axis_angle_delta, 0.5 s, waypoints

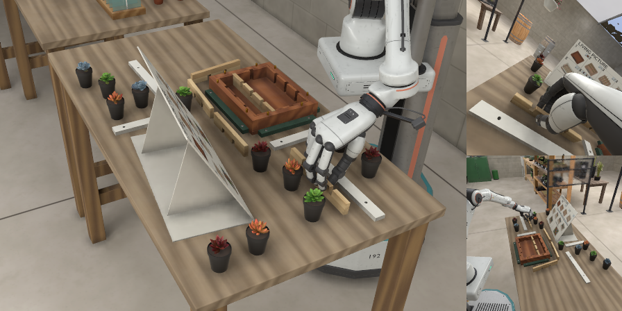R 375 709 36, 22 7 -97, 91 34 23, 11, tips 22 49 177, 33 81 178, 9 81 178, -14 57 94, -30 56 85. Base. Camera 750 1746 914, -11 -79 -60, -99 13 1

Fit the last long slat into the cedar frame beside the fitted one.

position: 0.2 -1.8 4.7; gripper: 0.0; thumb: 0.2 2.4 -0.8; index: -0.2 -1.1 -0.4; middle: -0.1 -1.0 -0.4; ring: 0.0 0.1 -0.3; little: 0.1 0.0 -0.3
